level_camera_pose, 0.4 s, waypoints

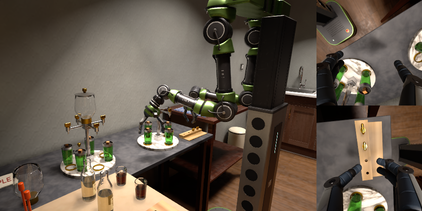R 254 489 1559, 17 98 4, 69 -9 -72, 34, tips 0 -26 145, 12 25 147, -12 25 146. L -29 433 1176, 0 100 -1, -98 0 -19, 118, tips 0 68 145, 12 -67 146, -12 -67 146. Base. Camera 608, 0 23 97, 100 -2 0
R564622640517598504569491428034t500500500i500500500m500500500 L493608544500600499402500481118t500500500i500500500m500500500 B500500500

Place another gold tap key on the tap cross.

R571633649519598506569491428034t500501500m500499500 Lt500500501
